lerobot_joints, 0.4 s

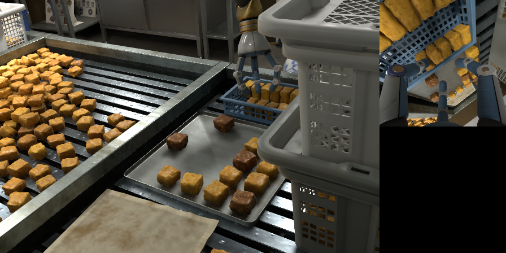R joints 77 17 66 126 12 32 -56, 465 -33 91, 34 30 -89, 77 46 44, 58, tips 0 -37 146, 32 18 146, -32 19 146. Torso joints 388. Base. Camera 1372 419 590, -68 -52 -51, -56 82 -10
{"j1.pos": 77.2, "j2.pos": 17.0, "j3.pos": 65.6, "j4.pos": 126.4, "j5.pos": 12.5, "j6.pos": 31.6, "j7.pos": -56.4, "grip.pos": 41, "thumb_x.pos": 0.0, "thumb_y.pos": -37.1, "thumb_z.pos": 146.4, "index_x.pos": 32.1, "index_y.pos": 18.0, "index_z.pos": 146.0, "middle_x.pos": -31.9, "middle_y.pos": 18.8, "middle_z.pos": 146.4, "t1.pos": 387.7, "forward.pos": 0.0, "left.pos": 0.0, "turn_left.pos": 0.0}

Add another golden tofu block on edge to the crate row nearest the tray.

{"j1.pos": 50.6, "j2.pos": 33.5, "j3.pos": 49.3, "j4.pos": 101.0, "j5.pos": 3.1, "j6.pos": 47.4, "j7.pos": -36.6, "grip.pos": 41, "thumb_x.pos": 0.0, "thumb_y.pos": -37.4, "thumb_z.pos": 146.4, "index_x.pos": 32.5, "index_y.pos": 18.6, "index_z.pos": 145.9, "middle_x.pos": -31.2, "middle_y.pos": 18.5, "middle_z.pos": 146.3, "t1.pos": 387.7, "forward.pos": -0.1, "left.pos": 0.0, "turn_left.pos": 0.0}
